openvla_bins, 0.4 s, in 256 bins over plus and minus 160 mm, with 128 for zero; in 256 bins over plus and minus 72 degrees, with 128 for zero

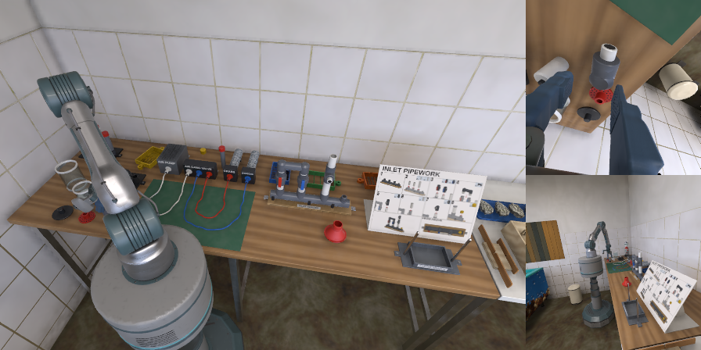R -713 148 1237, -38 70 61, 4 67 -74, 61. Base. Camera 1031, 1 -74 -68

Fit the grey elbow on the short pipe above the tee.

128 146 145 129 128 128 137 128 128 128
